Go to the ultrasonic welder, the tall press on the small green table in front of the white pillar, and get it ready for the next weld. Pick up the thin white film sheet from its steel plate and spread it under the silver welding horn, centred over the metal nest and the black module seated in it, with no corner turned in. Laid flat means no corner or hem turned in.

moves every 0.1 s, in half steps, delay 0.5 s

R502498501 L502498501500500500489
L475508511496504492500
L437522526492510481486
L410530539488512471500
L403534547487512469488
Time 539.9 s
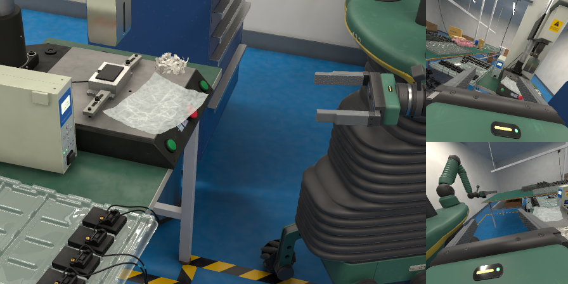C535 R554668673506506400400501494110e590597735 L562666533401507508507487599110e636583532

L406534550485512468500
L410534551486514466489
L412534554486514466500
R503496499 L413534556486512466489
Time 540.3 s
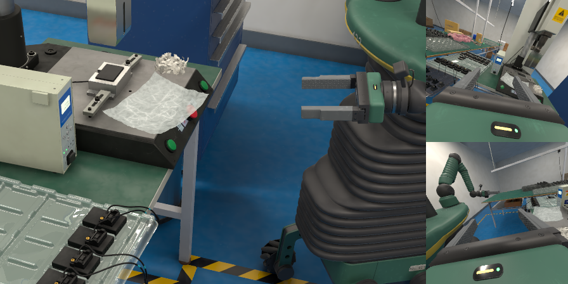C535 R554668673506507400400501494110e590597735 L553669536402516512511490599088e632582535

L416534559486512466500
L419534562488514467488
L426532560487514469500
L436528557488512473500
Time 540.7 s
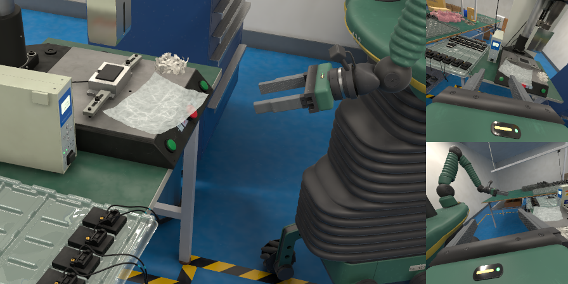C535 R554668673506507400400501494110e590597735 L532677547410540519520497598065e621578545

L441524553489510475489e447524529
L442522551488508477500e431520571
L441524555489508475500
L440526563488510473493
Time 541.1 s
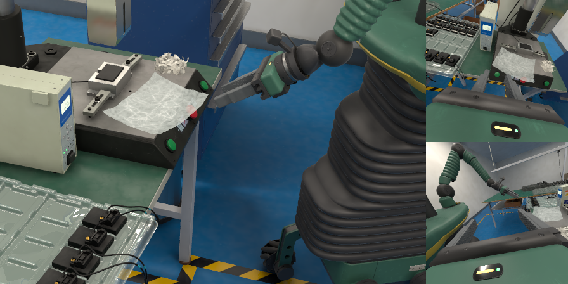C535 R554668673506506400400501494110e590596735 L514685560425562523529500596042e611579552

L440528569486512470500
L438528575486512470500
L440530577486512470500
L455524561488510477500
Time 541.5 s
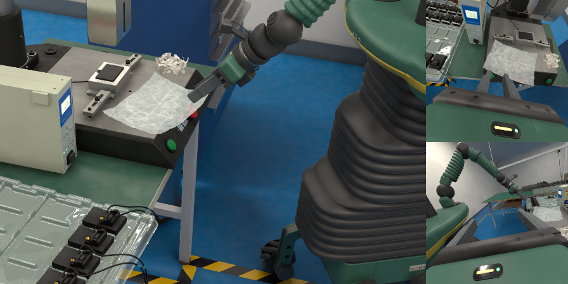C535 R554668673506507400400501494110e590596735 L501691571439576523537501593031e600583559

L480510529493504489500
hold
hold
hold
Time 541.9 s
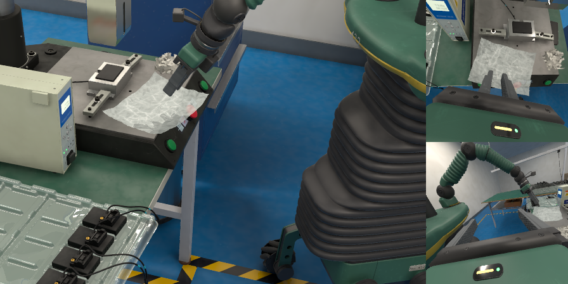C535 R553668673506506400400501494110e590596735 L487698586459589521546500589024e583595583

hold
hold
L503494499
hold
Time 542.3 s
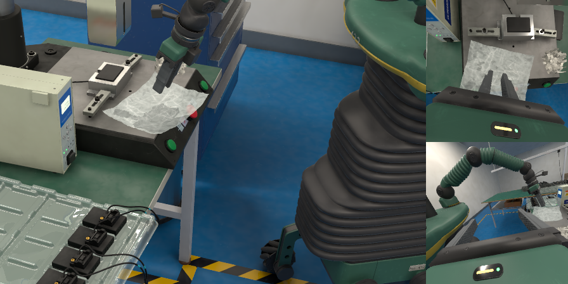C535 R554668673506506400400501494110e590596735 L482700592468593518549500587024e577607591

hold
hold
hold
L497522501
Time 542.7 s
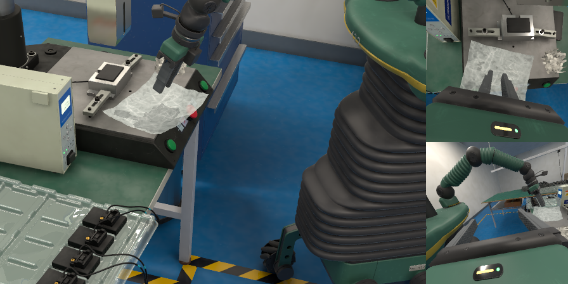C535 R553668673506506400400501494110e590596735 L482700592467593518549500587024e577607591

L494548506501502498500
L491562510
L491558508
L497546503
L502534501
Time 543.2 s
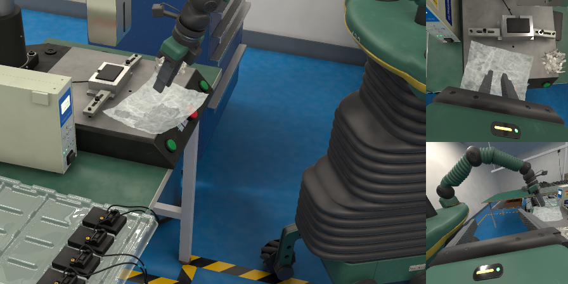C535 R554668673506506400400501494110e590596735 L482700592467593518549500587024e577607591

L503524499
L503518499
hold
hold
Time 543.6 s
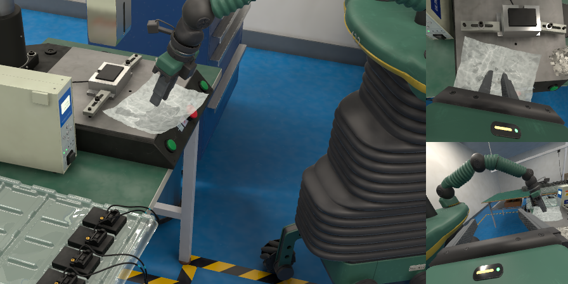C535 R553668673506506400400501494110e590596735 L480712594469593518549500587024e573616591

L503510499
hold
L503510497500500500494
L503508497
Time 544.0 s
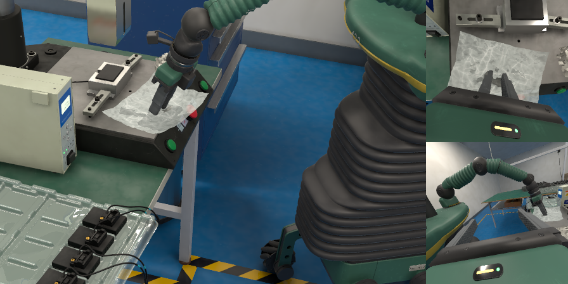C535 R554668673506506400400501494110e590596735 L480717594468593518549500587024e572620590

L503506499500500500494
hold
L504506499500500500496
L504506499502500501500
L505506497502500501497
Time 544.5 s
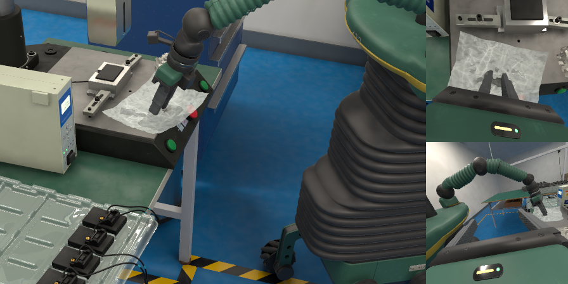C535 R554668673506506400400501494110e590596735 L480717594467593518549500587019e572620590

hold
L504506499502500501495
hold
hold
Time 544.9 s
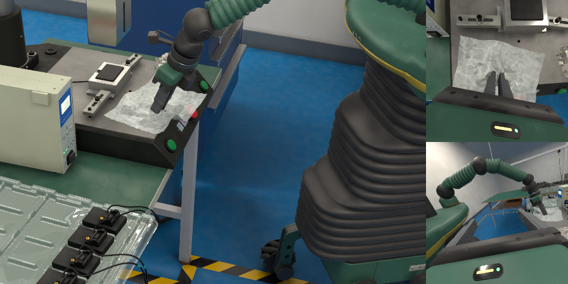C535 R554668673506506400400501494110e590596735 L480717594467592518549501587009e572619590

L504506499500502500500
L504506499501502503500
hold
L503504497502498501500
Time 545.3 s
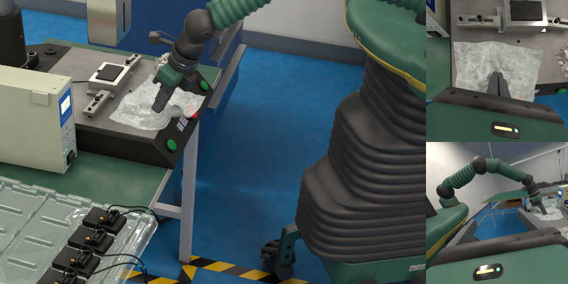C535 R554668673506506400400501494110e590596735 L480717594466592519549500587002e572618590

L503492497505496506500
L504474499508494515500
L502446507514492523500
L505426516516490528500
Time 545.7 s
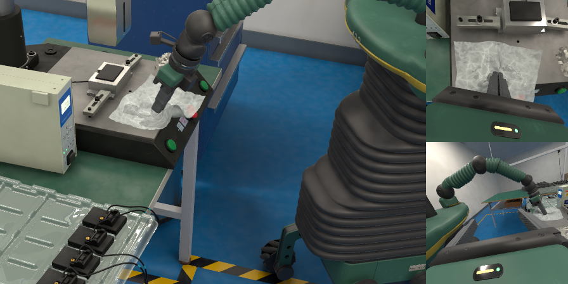C535 R554668673506506400400501494110e590596735 L480717594464591520550500587002e573617589

L506422533517490533500
L504428547516490530500
L502452534508494519500
L501478515504498508500
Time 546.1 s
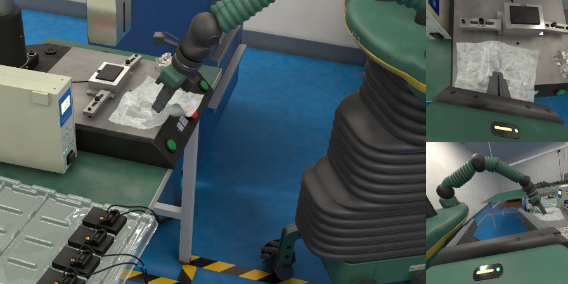C535 R553668673506506400400501494110e590596735 L480715594459589522547500588002e574613587

L501494504
hold
hold
hold
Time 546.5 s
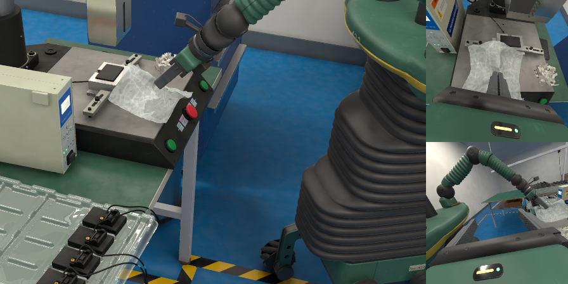C535 R554668673506506400400501494110e590596735 L480701600439575527540500592002e581599574

hold
hold
hold
hold
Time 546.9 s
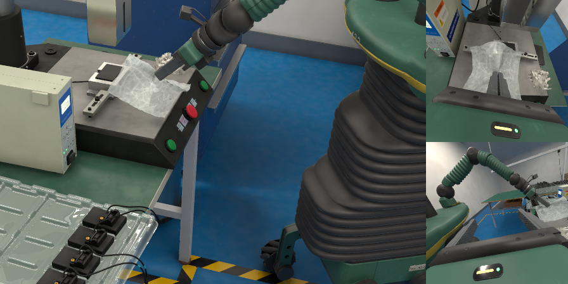C535 R554668673506506400400501494110e590596735 L480698603436572527539500592002e583599570

hold
hold
hold
hold
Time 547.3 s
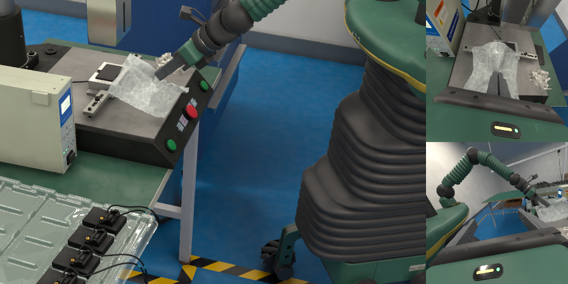C535 R554668673506506400400501494110e590596735 L480698603436572527540500592002e582599570

hold
hold
hold
hold
hold
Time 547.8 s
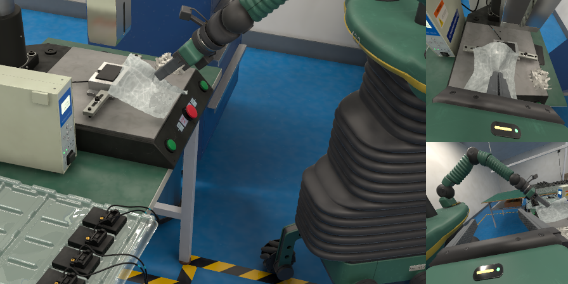C535 R554668673506506400400501494110e590596735 L480698603436572527540500592002e582599570

hold
hold
hold
hold
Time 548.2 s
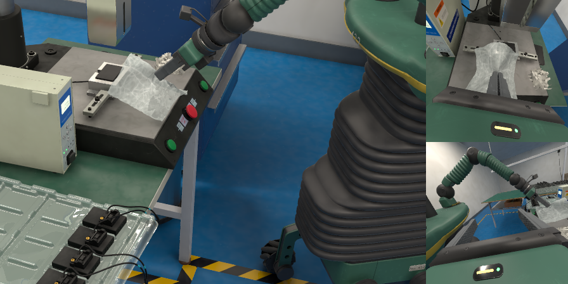C535 R554668673506506400400501494110e590596735 L480698603436572527540500592002e582599570

hold
Le499506491
hold
hold
Le499506491
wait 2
L467500523502494501500e480520538
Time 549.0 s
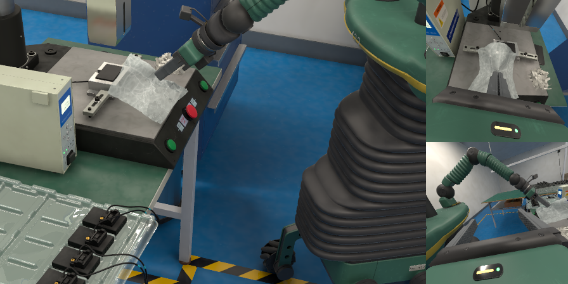C535 R554668673506506400400501494110e590596735 L480698603437572527540500592002e583599569

L432502548501488503500e464538585
L415502561499484502500e463550616
L413498563499482504500
L414496561500482506500
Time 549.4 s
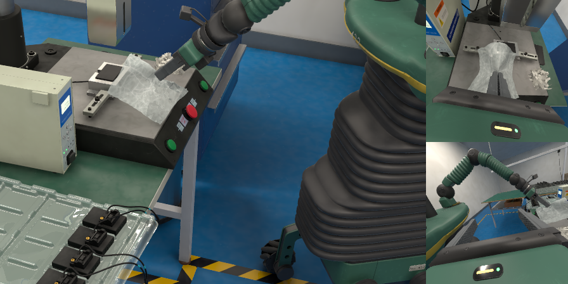C535 R554668673506506400400501494110e590596735 L480698602436572527540500592002e583600567

L420498559500486506500
L442510543501492504500
L465524525
L483526507
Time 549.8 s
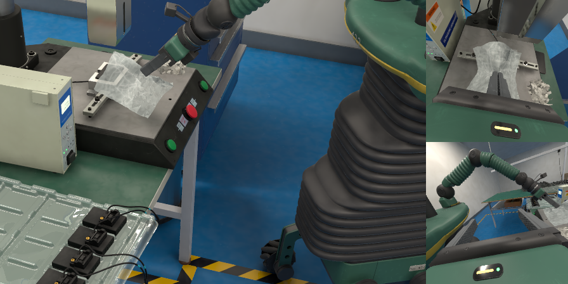C535 R554668673506507400400501494110e590596735 L469699610435572524533499594002e577606581

L495520503
L501508498
hold
hold
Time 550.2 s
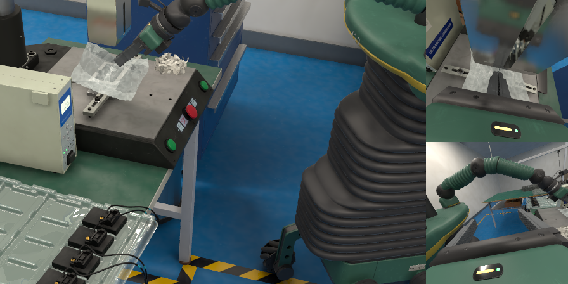C535 R553668673506506400400501494110e590596735 L452701621432571517524500597002e572625600

hold
hold
hold
L507496498
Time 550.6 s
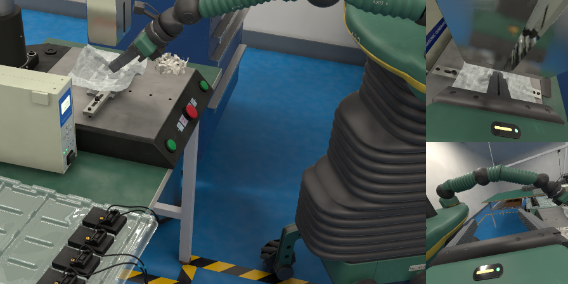C535 R554668673506507400400501494110e590596735 L449706622431570517524500597002e571635600

hold
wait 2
L503496499500500500522
hold
hold
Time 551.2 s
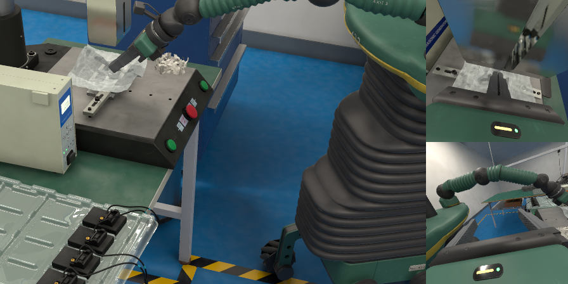C535 R554668673506506400400501494110e590596735 L450706622431570517524500597002e571634600

hold
hold
hold
L510486495
L519472493
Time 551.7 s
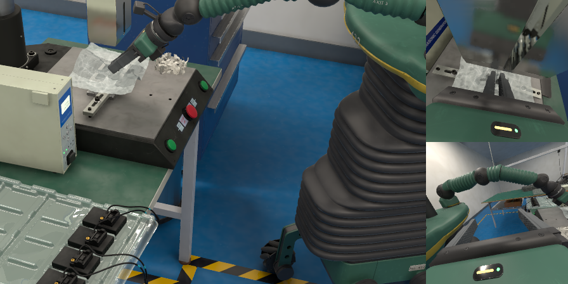C535 R554668673506506400400501494110e590596735 L449706622431570517524500597018e571634600

L537458489500498500521
L562450484499500496500
L584452479496500486538
L598464475494500473500
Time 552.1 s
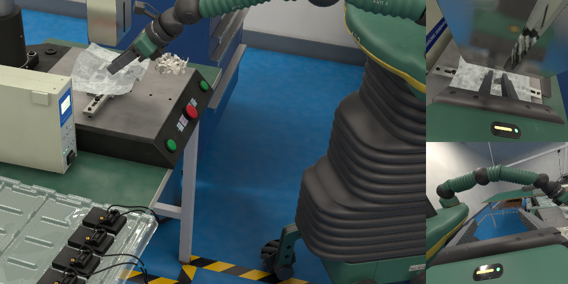C535 R554668673506506400400501494110e590596735 L450706622431570517524500597024e571634600

L603478472491500463529
L603486472489500461500e530448505
L581492477491500470500e518466495
L541496484
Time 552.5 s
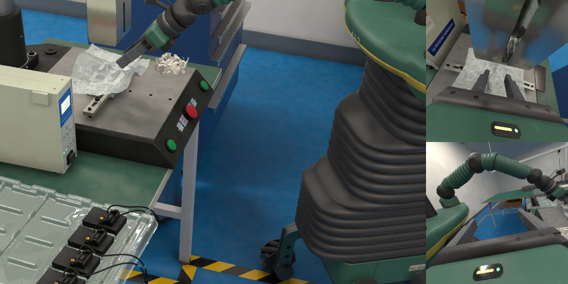C535 R553668673506506400400501494110e590596735 L459698620432571517524500597049e574617600

L513500494498500493500
hold
hold
L503496499
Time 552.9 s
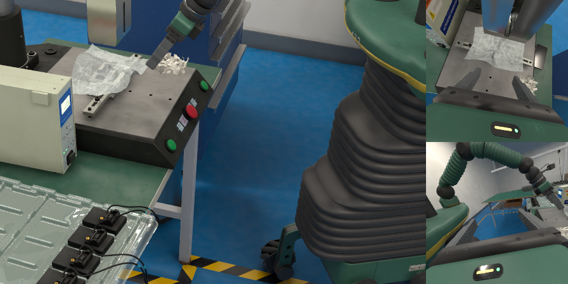C535 R554668673506506400400501494110e590596735 L479693616450586512524500597085e582600601

hold
hold
hold
hold
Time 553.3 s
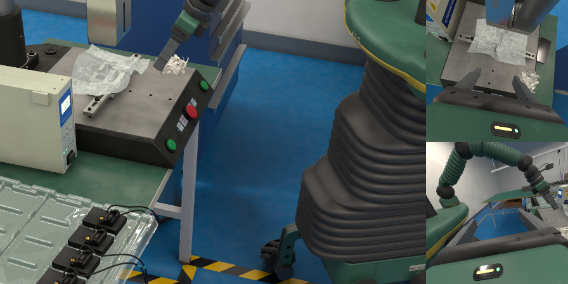C535 R553668673506506400400501494110e590596735 L482694614454588511524501597085e583598600

hold
hold
hold
hold
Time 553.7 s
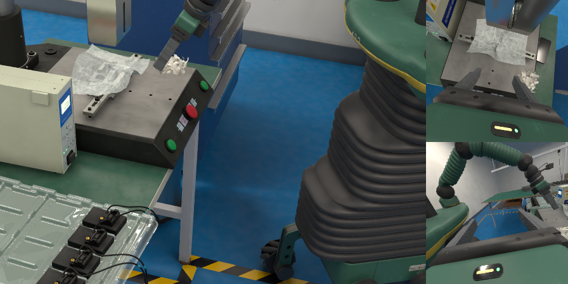C535 R554668673506506400400501494110e590596735 L482693614454588511524501597085e583598600

hold
hold
hold
hold
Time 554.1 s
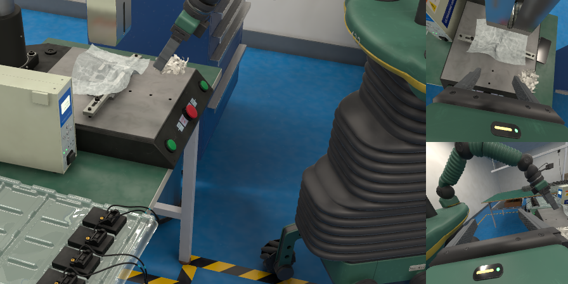C535 R554668673506506400400501494110e590596735 L482693614454588511524501597085e583598600

done
